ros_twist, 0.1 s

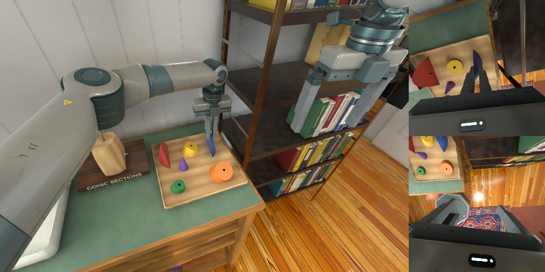R 466 -339 309, 0 -1 -100, 0 -100 1, 128. L 714 -118 77, 0 1 -100, 10 -100 -1, 11. Base. Camera 165 -15 581, 73 -10 -67, -14 -99 0

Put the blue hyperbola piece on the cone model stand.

right_twist: {linear: {x: 0.000, y: 0.000, z: 0.000}, angular: {x: 0.00, y: 0.00, z: 0.00}}
right_gripper: {position: 0.128}
left_twist: {linear: {x: -0.021, y: 0.002, z: -0.006}, angular: {x: 0.00, y: 0.00, z: 0.00}}
left_gripper: {position: 0.009}
cmd_vel: {linear: {x: 0.000, y: 0.000}, angular: {z: 0.00}}
